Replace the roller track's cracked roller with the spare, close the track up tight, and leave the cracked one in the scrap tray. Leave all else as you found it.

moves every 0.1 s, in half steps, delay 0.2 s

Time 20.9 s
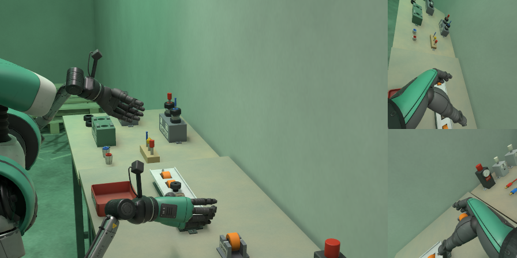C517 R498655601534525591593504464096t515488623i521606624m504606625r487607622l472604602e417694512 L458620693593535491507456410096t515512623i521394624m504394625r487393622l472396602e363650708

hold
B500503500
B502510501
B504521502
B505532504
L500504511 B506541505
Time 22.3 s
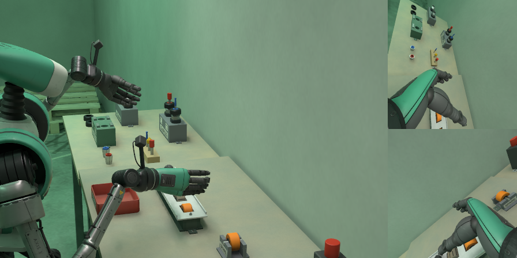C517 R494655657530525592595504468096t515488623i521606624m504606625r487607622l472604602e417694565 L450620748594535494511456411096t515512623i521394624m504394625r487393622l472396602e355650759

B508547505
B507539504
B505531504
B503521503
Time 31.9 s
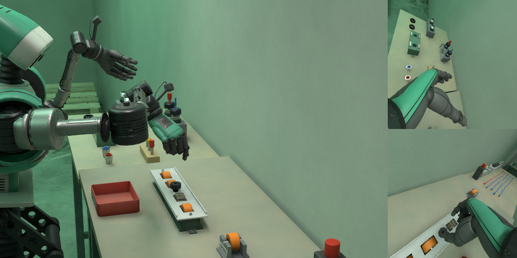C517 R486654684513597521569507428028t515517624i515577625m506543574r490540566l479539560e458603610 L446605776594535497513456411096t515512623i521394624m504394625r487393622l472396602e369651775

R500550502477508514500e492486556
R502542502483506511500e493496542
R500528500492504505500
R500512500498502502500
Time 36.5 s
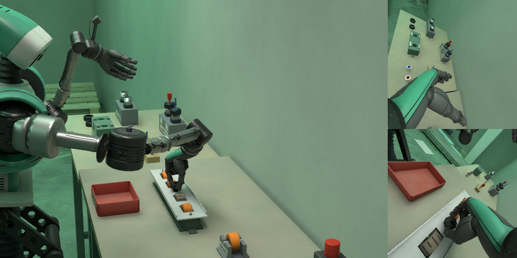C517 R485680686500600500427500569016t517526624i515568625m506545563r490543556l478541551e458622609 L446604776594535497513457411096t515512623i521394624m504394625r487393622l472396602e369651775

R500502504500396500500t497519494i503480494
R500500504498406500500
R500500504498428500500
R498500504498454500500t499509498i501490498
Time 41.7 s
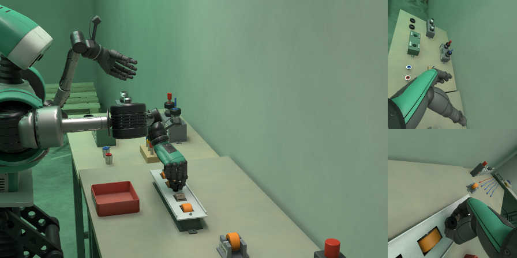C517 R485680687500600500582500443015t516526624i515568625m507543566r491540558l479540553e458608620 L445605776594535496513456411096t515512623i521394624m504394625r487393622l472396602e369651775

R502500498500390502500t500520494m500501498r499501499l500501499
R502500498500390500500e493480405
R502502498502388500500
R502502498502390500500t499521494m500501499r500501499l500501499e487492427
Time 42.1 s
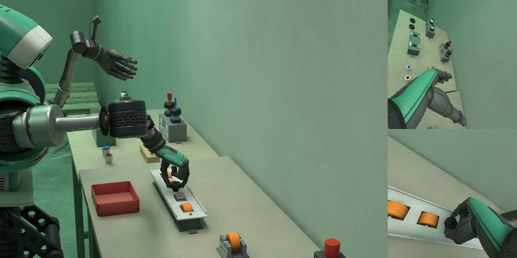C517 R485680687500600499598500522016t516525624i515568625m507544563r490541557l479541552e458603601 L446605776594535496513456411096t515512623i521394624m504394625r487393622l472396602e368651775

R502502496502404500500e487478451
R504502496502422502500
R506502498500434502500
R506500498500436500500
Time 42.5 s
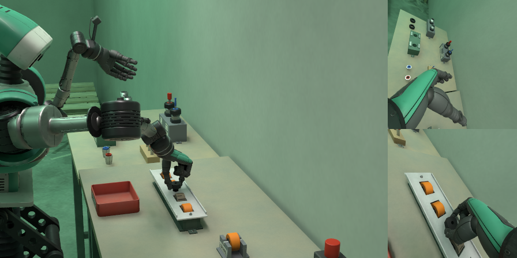C517 R485680687500600500560500580016t516526624i515568625m507545562r490542556l478542551e455599590 L446605776594535496513456411096t515512623i521394624m504394625r487393622l472396602e369651775

R506500498502436500500
R506502500502438502500e503566486
R506500500500436502500e504586496
R506500500500422502500e503598516
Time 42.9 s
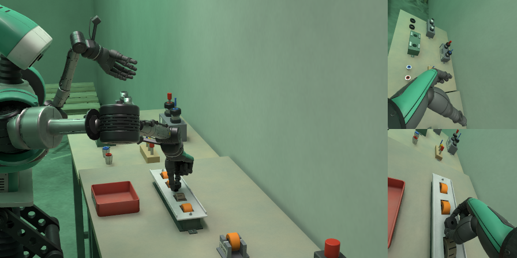C517 R485680687500600499517500599016t516525624i515568625m507545562r490542556l478542551e456606588 L445604776594535496513456411096t515512623i521394624m504394625r487393622l472396602e369651775

R506502500502408502500
R504502500502398504500
R504502502500392502500
R504502502500388502500t497521494r500501499
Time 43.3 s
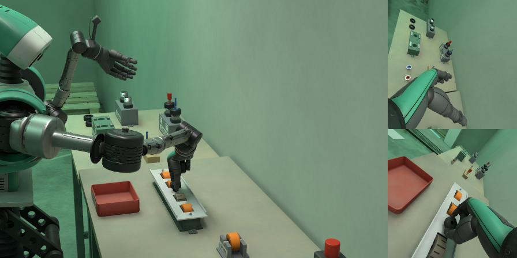C517 R485680686501600500455501589016t517525624i515568625m507545562r490542556l478542551e457621596 L445604776594535497513457411096t515512623i521394624m504394625r487393622l472396602e368651775

R504500502500388502500
R502500502500388502500e486488641
R502502504498390502500
R502500504498404502500
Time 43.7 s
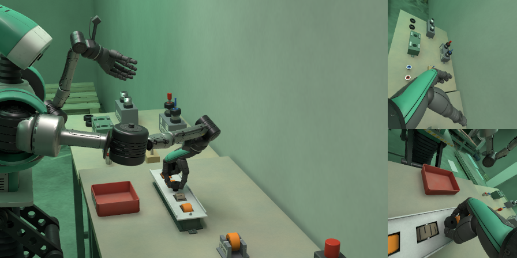C517 R485680686501600501404501528016t517526624i515569625m507545562r490543556l478542551e457622622 L446604776594535497513457411096t515512623i521394624m504394625r487393622l472396602e369651775

R500500504498428502500t497516495i504480494
R498500504498456500500t499507498i502491498
Rt501500500i499500500
Rt501499500i499501500
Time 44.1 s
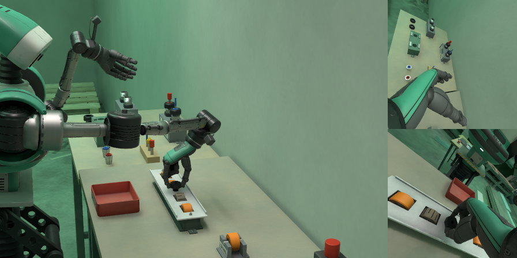C517 R486680686500600500403500474016t516527624i516570626m507545562r490543556l478542551e450620641 L446605776594535497513456411096t515512623i521394624m504394625r487393622l472396602e369651775

Rt500498500i499501500
Ri500501500
Rt499496500i500503500
Rt499494500i500505500m500499505r500498504l500498504
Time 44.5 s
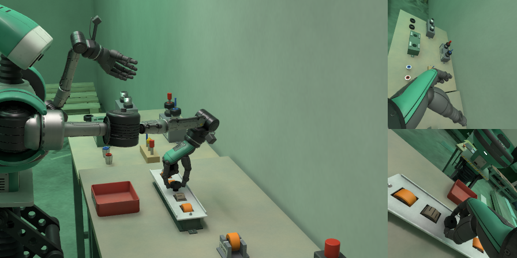C517 R486680687500600500404500472019t517524624i515572626m507545562r490543556l478542551e450620642 L446605776594535497513456411096t515512623i521394624m504394625r487393622l472396602e369651775

Ri500503500m500498507r500499503l500499503
Rt499496500m500499508r500498507l501498505
Rt499498500m500500506r500499504l500500503
R500498500m500500505l500500503
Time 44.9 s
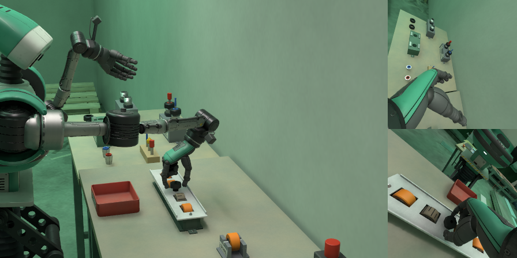C517 R486680687500600500404500473026t516519624i514576626m507543569r490541560l478540554e450620642 L446605776594535496513456411096t515512623i521394624m504394625r487393622l472396602e369651775

R500496500r500500502l500500502
R500496500500532500500
R500498500500576500500r500500502l500500501e536504412
R502500498502604500500r500500502l500500501
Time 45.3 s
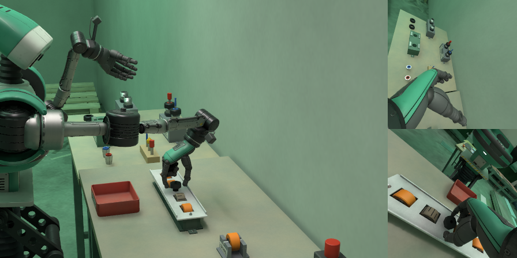C517 R486679687501600499402500481027t515518624i515576626m507543574r490540564l478540558e451620640 L446605776594535496513456411096t515512623i521394624m504394625r487393622l472396602e369651775

R502500496502614500500e534510358
R500498498502614500500l501499501
R496496500502614502500l501499501e505502364
R498498500502614500500
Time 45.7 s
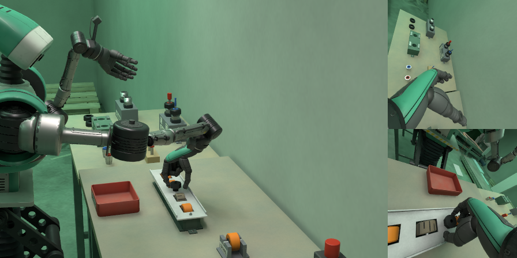C517 R486680687501600499417501556027t515518624i515576626m507543574r490540565l478540559e458622612 L446604776594535496513457411096t515512623i521394624m504394625r487393622l472396602e369651775

R500498498502614500500
R498498500504604500500e488464417
R498498500502592500500
R498498500502584500500
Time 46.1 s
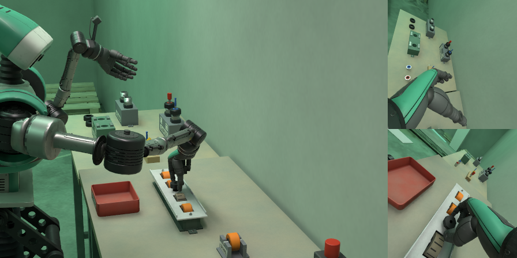C517 R486680686500600499483501598027t515518624i515576626m507543574r490540566l479539560e456619590 L446605776594535496513456411096t515512623i521394624m504394625r487393622l472396602e369651775

R498500500502576500500e495452482
R498500500500572500500
R500498500500572500500e501464508
R500500500500578500500
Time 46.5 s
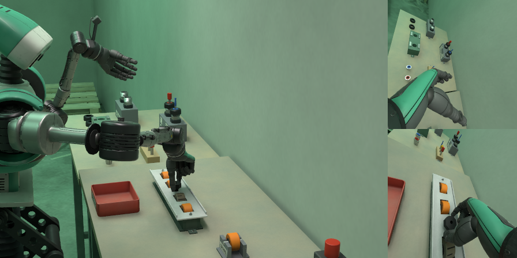C517 R486679686499600499539501592027t515518624i515576626m507543574r490540566l479539560e455609586 L446605776594535496513456411096t515512623i521394624m504394625r487393622l472396602e369651775

R500498502500586498500
R500498502500596498500
R502498502500606498500e515508569
R500498502500612500500
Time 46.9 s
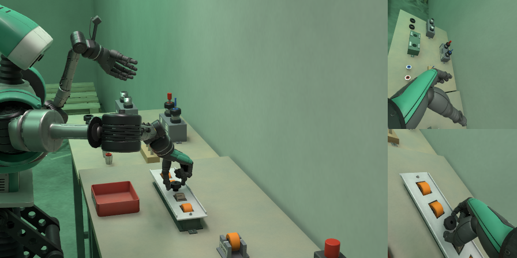C517 R485679686500600500585500553027t515518624i515576626m507543574r490540566l479539560e457608591 L446605776594535496513456411096t515512623i521394624m504394625r487393622l472396602e369651775

R500498502498614500500e509512597
R498500500498614500500
R498500500498614500500e497524600
R496502500498614502500
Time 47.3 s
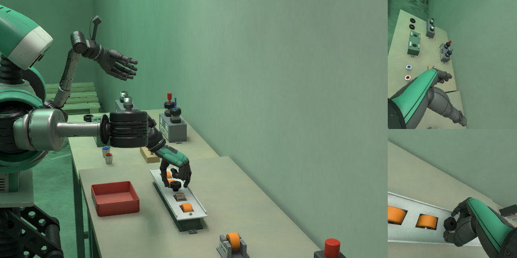C517 R486679687500600501597500474027t515518624i515576626m507543574r490540566l479539560e459610610 L446604776594535497513456411096t515512623i521394624m504394625r487393622l472396602e369651775

R498500502498614502500e484530591
R496500500498604502500t500504500i501494499e480512581
R496500500498582502500t500510500i501489499e482496563
R498498500500556500500t500502500i501497500e487490541
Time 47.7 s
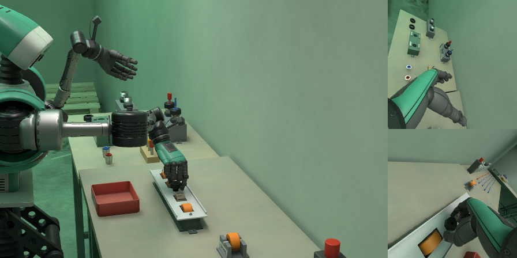C517 R486679687500600500548500412026t515518624i515574626m507543574r490540566l479539560e456615628 L446605776594535497513456411096t515512623i521394624m504394625r487393622l472396602e369651775

R498498500500528500500t500506499i501493499m500500499r500500499l500500499
Rt501512497i502486496m500500497r500500497l500500497
Rt501518495i502480494l501500497
Rm500500497r500500497
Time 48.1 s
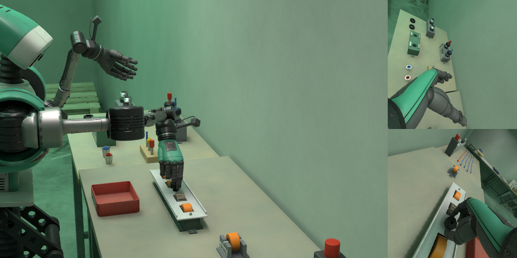C517 R486679687501600500524500403016t515525624i516569625m507543573r490540564l479539558e454614633 L446605776594535496513456411096t515512623i521394624m504394625r487393622l472396602e369651775

R500500500500482500500t501518495i502480494m500500497r500500497l501501498
R500500500500440500500m500500497l500500498
R500500500500404500500m500500497r500500497l500500498e518464441
R500500500500390500500m500500497l500500498
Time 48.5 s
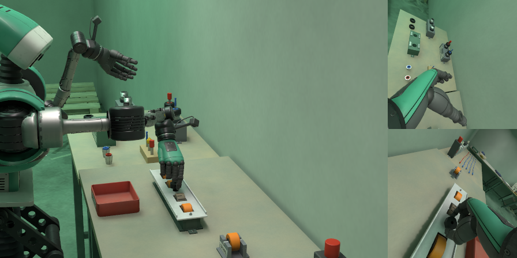C517 R486679687500600500542500409015t515526623i515569625m507543569r491540561l479540555e455613630 L446605776594535496513456411096t515512623i521394624m504394625r487393622l472396602e369651775

R500500498500388500500m500500497r500501497l500501498
R502500498500388500500e508466408
R502500498500388502500m500501498r499501498l500501498
R502500498500390502500e497478404
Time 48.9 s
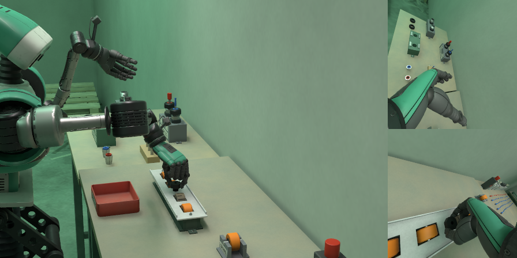C517 R486679687500600500595500469016t516525624i515568625m507543565r491541558l479540553e458605613 L446605776594535496513456411096t515512623i521394624m504394625r487393622l472396602e369651775

R502502498500390500500
R502502498502388500500t500519495m500501498r500502499l500501499e488490419
R502502498502394500500
R502502498502412500500e489482461
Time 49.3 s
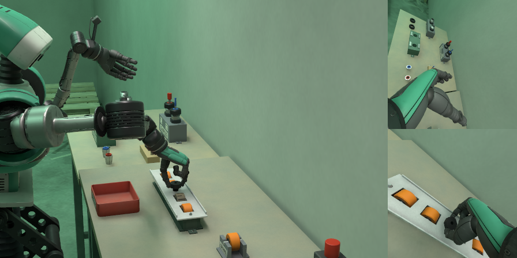C517 R485679687500600499587501549016t516525624i515567625m507545563r490541557l478541551e457601595 L446605776594535496513456411096t515512623i521394624m504394625r487393622l472396602e369651775

R504502498500428502500
R504502498500436502500
R506502498502436500500
R506502498502436500500e503546488
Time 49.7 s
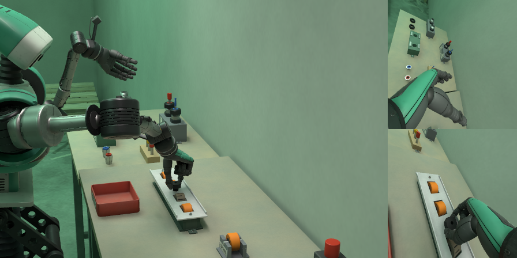C517 R485679687500600499546501589016t516525624i515568625m507545562r490543556l478542551e455599589 L446605776594535496513456411096t515512623i521394624m504394625r487393622l472396602e369651775

R506502500500438502500e505574492
R504502500500430502500t498519495e504594502
R504502500500414502500e506594530
R504502500500402504500
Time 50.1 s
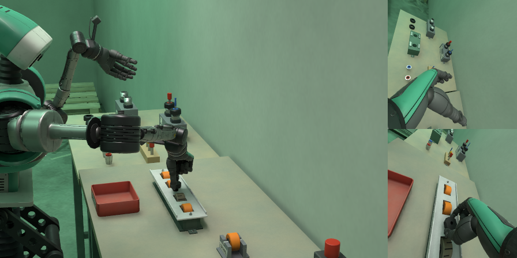C517 R485679687501600499499501600017t517525624i515567625m507545562r490543556l478542551e456612588 L445604776594535496513456411096t515512623i521394624m504394625r487393622l472396602e369651775

R504502500502394504500
R504502500502390504500
R504502502500388502500e503502629
R502502502500386502500
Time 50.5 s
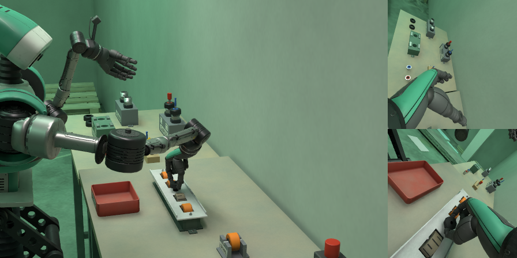C517 R485679686501600500431501572016t517526624i515568625m507545562r490543556l478542551e458622604 L445604776594535497513457411096t515512623i521394624m504394625r487393622l472396602e369651775

R502502502498386502500t496518494i503480494
R502500504498394502500
R500500504498416502500
R498500504498440502500t498511497i502486496
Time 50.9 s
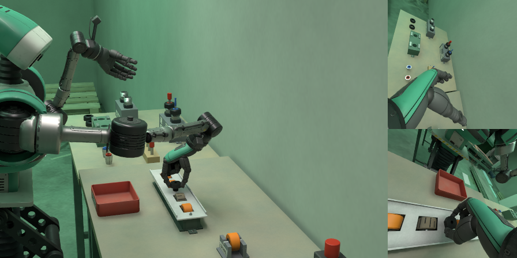C517 R486679686501600501400501500015t516527623i515569625m507545562r490543556l478542551e454621632 L445604776594535497513457411096t515512623i521394624m504394625r487393622l472396602e369651775

R498500504498470500500t500502500i500496500
R498500504498490500500t501499500i500501500
Rt500498500i500501500
Rt500498500i500501500
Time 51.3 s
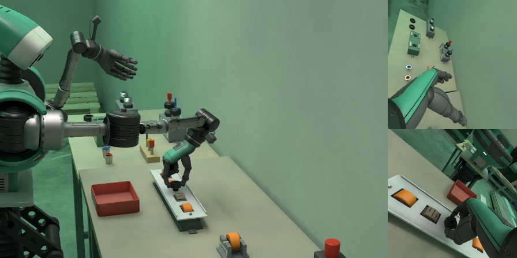C517 R486679686501600500404501472017t517526624i515571625m507545562r490543556l478542551e450620641 L446604776594535497513457411096t515512623i521394624m504394625r487393622l472396602e369651775

Rt500497500i500501500
Rt500496500i500503500
hold
Rt499497501m500499504r500500503l500499503
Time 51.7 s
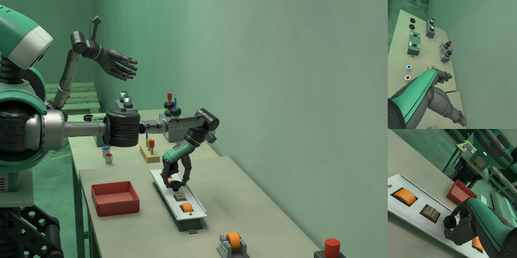C517 R486679687500600500404500472022t517523624i515573625m507545562r490543556l478542551e450620642 L446605776594535496513456411096t515512623i521394624m504394625r487393622l472396602e369651775

Rt499497501i500501500m500498507r500499504
R500500500500514500500m500499508r500498507l501498506
R500500500500556500500m499500507e528500438
R502500498500594500500m499500505r500501503l500500503
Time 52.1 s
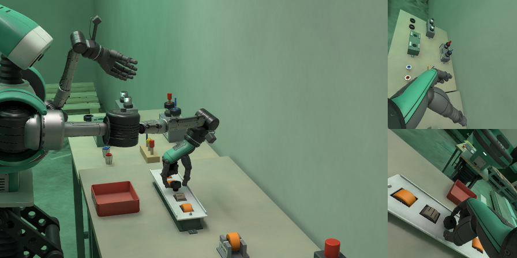C517 R486679687500600499403500476026t516519624i515575625m507543569r490541560l478540554e450621641 L446605776594535496513456411096t515512623i521394624m504394625r487393622l472396602e369651775

R502500496500610500500t499499500r500500502l500500502
R500498496502612500500r500500502l500500502e524508355
R498498498502614500500m500500501
R498498500502614500500r500499501
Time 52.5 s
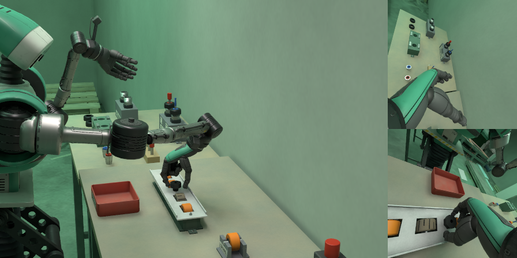C517 R486680687501600499412501547027t515518625i515575625m506543574r490541565l478540558e458622616 L446605776594535496513456411096t515512623i521394624m504394625r487393622l472396602e369651775

R498500500502614500500r500499501e490488381
R500498500502610500500
R500498500502596500500e489456431
R498498500502584498500
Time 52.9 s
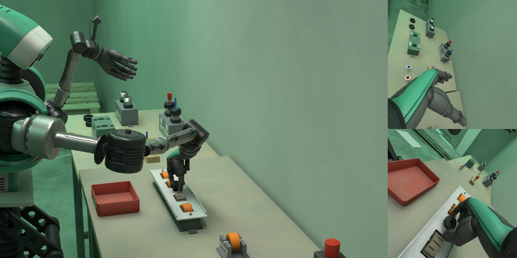C517 R486680686500600498474502597027t515518625i515575625m506543574r490540566l478540559e456620592 L446605776594535496513456411096t515512623i521394624m504394625r487393622l472396602e369651775

R498498500502578498500
R498500500502574500500e497452490
R500500500500572500500
R500500500500574500500
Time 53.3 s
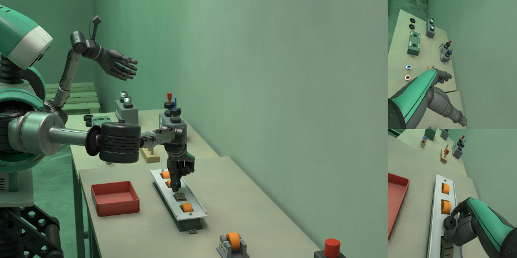C517 R486679687500600500532500595027t515518625i515575625m506543574r490540566l478540559e455609586 L446605776594535496513456411096t515512623i521394624m504394625r487393622l472396602e369651775

R500500500500582500500
R500498500500590500500e510500535
R500498502500600498500
R502498502500608498500e515506575
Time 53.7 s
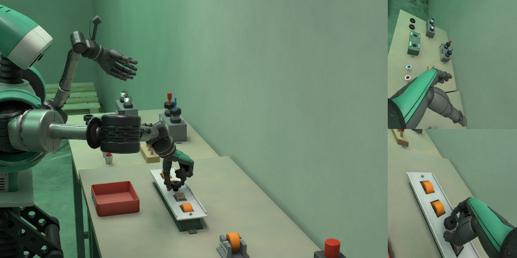C517 R485680686499600500579501561027t515518625i515575625m506543574r490540566l478540559e456607590 L446605776594535496513457411096t515512623i521394624m504394625r487393622l472396602e369651775

R500498502500612500500
R500498502498614500500e507516599
R498500500498614500500
R498500500498614500500e495526602
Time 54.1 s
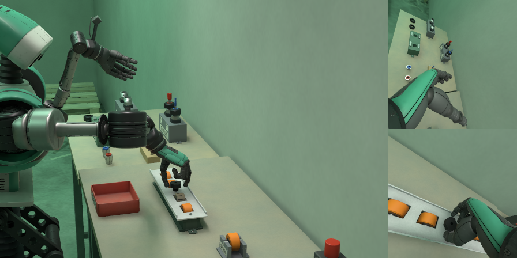C517 R486679687500600501599500486027t515518625i515575625m506543574r490540566l478540559e459610607 L446605776594535497513456411096t515512623i521394624m504394625r487393622l472396602e368651775

R496502500498614502500
R496500500498614502500t500502500i500499500e482522591
R496498500498598502500t500507500i500493500e481506575
R498498500498574502500t500509500i500491500e482494557
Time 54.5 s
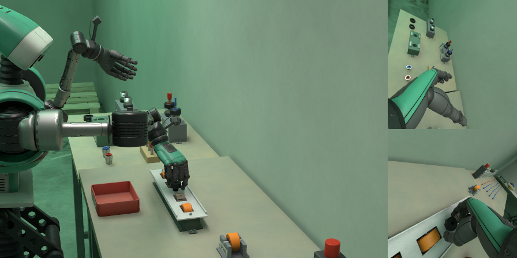C517 R486679687501600501556500417027t515518625i515575625m506543574r490540566l479540559e457615626 L446605776594535497513456411096t515512623i521394624m504394625r487393622l472396602e369651776

R498500500500542502500t500507499i500494499m500500499r500500499
R500498500500516500500t501513497i501488497m500500497r500500497l500500498
Rt502519494i502480494
Rm500500497r500500497l501500497
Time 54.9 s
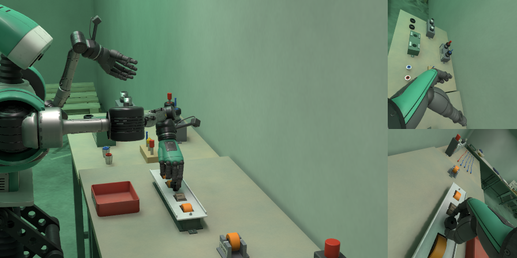C517 R486679687500600500524500403016t515525624i515570625m506543573r490540565l478540559e454615633 L446605776594535496513456411096t515512623i521394624m504394625r487393622l472396602e368651775

Rt502520494i503479494m500500497r500500497
R500498500500468500500m500500497r500500497l501501498e507482480
R500498500502422500500m500500497r500500497l500501498
R500498500500396500500m500500497r500500497l500500498
R500498498500388500500m500500497l500500498e515460423
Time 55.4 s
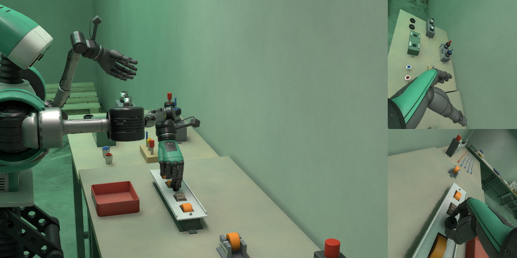C517 R486680687500600500539500408015t515526624i515569625m506543568r490540561l479540555e456612629 L446605776594535496513456411096t515512623i521394624m504394625r487393622l472396602e369651775

R502500498500388500500m500500497r500501498l500501498
R502500498500388500500e506466410
R502500500500388500500i503481494m500501498r499501499l500501498
R502500498500388502500e495482403
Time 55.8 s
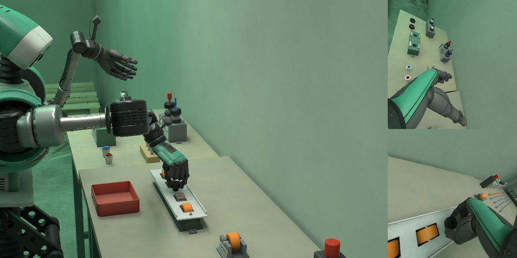C517 R485679687500600500594500466015t515525624i515568625m506543565r491541558l479541553e458604612 L446604776594535496513456411096t515512623i521394624m504394625r487393622l472396602e369651775

R502500498502388502500m500501499r499501499
R502500498502388502500e486490419
R502500498502402500500e488488447
R504500498502420500500r500502499e490478471
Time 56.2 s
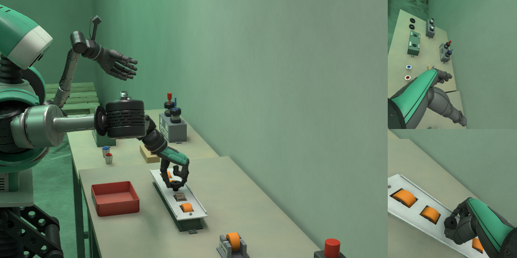C517 R485679687500600499589501546016t516525624i515568625m506545563r490541557l478542551e457601593 L446604776594535496513456411096t515512623i521394624m504394625r487393622l472396602e368651775

R504500498502432502500
R504500500500436502500
R504500500500436502500
R504500500502436502500e505564488
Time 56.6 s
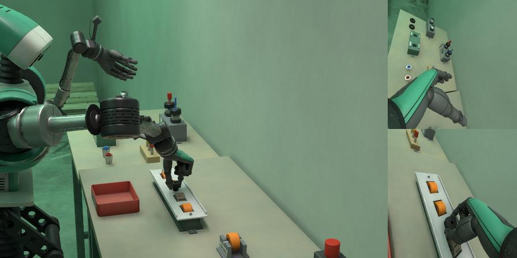C517 R485679687500600499548501588016t516525624i516568625m506545563r490543556l478542551e455599589 L446605776594535496513456411096t515512623i521394624m504394625r487393622l472396602e368651775

R504500500502436502500e505586492
R504500500502424502500e503600510
R504500500500410502500
R502500500500398502500t498521494
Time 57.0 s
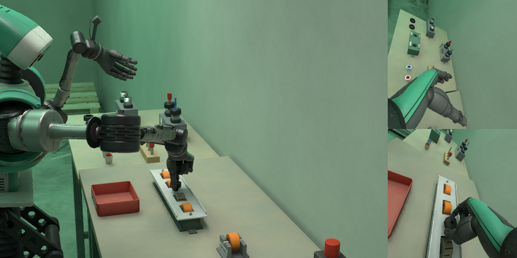C517 R485679686501600499501501600016t517525624i516568625m506545563r490543556l478542551e456614589 L446604776594535496513456411096t515512623i521394624m504394625r487393622l472396602e368651775

R502500502500390502500
R502500502500388504500
R502500502500388504500
R500500502500388502500
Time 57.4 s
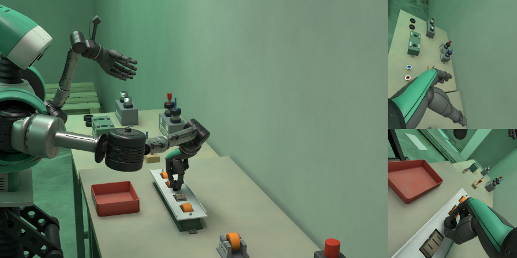C517 R485679686501600500432501573016t517526624i516568625m506545563r490543556l478542551e458622607 L445604776594535497513456411096t515512623i521394624m504394625r487393622l472396602e368651775

R500500502498386502500
R500500502498400502500
R498500502498424502500t498517495
R498498502498454502500t499508498i501490498
